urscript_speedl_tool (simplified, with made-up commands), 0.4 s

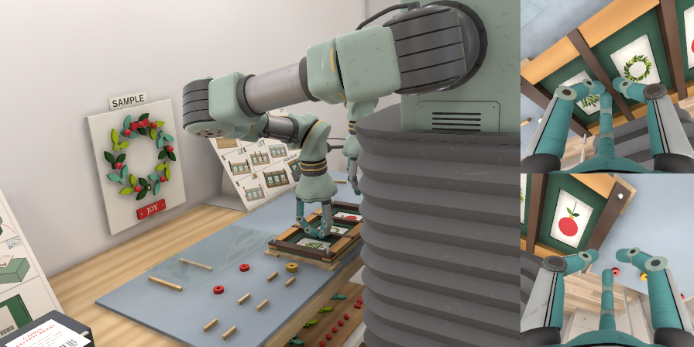R 233 410 1173, 0 100 0, 61 0 80, 28, tips 0 -22 147, 19 11 147, -18 11 146. L 99 451 1006, 4 100 6, 59 -7 80, 10, tips 0 17 147, 8 -7 144, -8 -7 145. Base. Camera 492, -3 28 96, 100 9 0

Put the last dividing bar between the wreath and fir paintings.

right: speedl(in_tool([0.000, 0.000, 0.000, 0.00, 0.00, 0.00]), a=5)
right: rq_move(203)
right: set_thumb([0.000, 0.000, 0.000])
right: set_index([0.000, 0.000, 0.000])
right: set_middle([0.000, 0.000, 0.000])
left: speedl(in_tool([0.000, 0.000, 0.000, 0.00, 0.00, 0.00]), a=5)
left: rq_move(220)
left: set_thumb([0.000, 0.022, 0.005])
left: set_index([0.024, -0.012, 0.007])
left: set_middle([-0.026, -0.015, 0.007])
set_base([0.000, 0.000, 0.000])
